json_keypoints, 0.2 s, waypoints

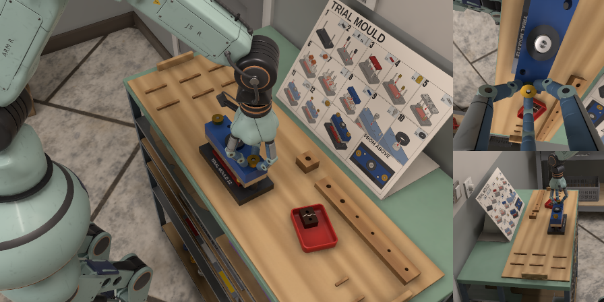R 278 -407 126, 0 0 -100, 81 -59 0, 22, tips 0 -19 146, 16 9 146, -16 9 147. Base. Camera -225 -749 848, 51 42 -75, 62 -79 -2
{"arm": {"points": [278.4, -407.4, 245.9, 261.4, -395.2, 125.9, 295.2, -419.8, 125.9], "thumb": [0.0, -19.5, 146.5], "index": [16.2, 8.7, 146.3], "middle": [-16.5, 9.3, 146.7]}, "base": [0.0, 0.0, 0.000]}

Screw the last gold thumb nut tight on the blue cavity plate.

{"arm": {"points": [279.2, -408.1, 246.4, 273.4, -395.6, 126.4, 284.6, -420.6, 126.4], "thumb": [0.0, -11.1, 142.7], "index": [5.2, 3.8, 141.1], "middle": [-5.8, 2.6, 141.3]}, "base": [0.0, 0.1, 0.000]}
